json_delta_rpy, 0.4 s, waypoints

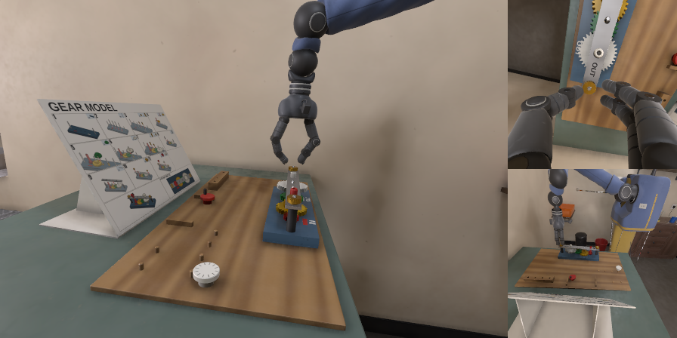R 450 -767 140, 1 0 -100, 100 9 1, 30, tips 0 -27 177, 15 26 178, -15 26 178. Base. Camera 543 -32 272, 3 -97 -24, -100 -4 6

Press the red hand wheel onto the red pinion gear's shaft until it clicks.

{"arm": {"position": {"x": 145.4, "y": 56.4, "z": -17.5}, "rotation": {"roll": 0.1, "pitch": 0.3, "yaw": 2.7}, "grip": 0.30, "thumb": {"thumb_x": 0.0, "thumb_y": -8.0, "thumb_z": 0.0}, "index": {"index_x": 0.0, "index_y": 8.0, "index_z": 0.0}, "middle": {"middle_x": 0.0, "middle_y": 8.0, "middle_z": 0.0}}}
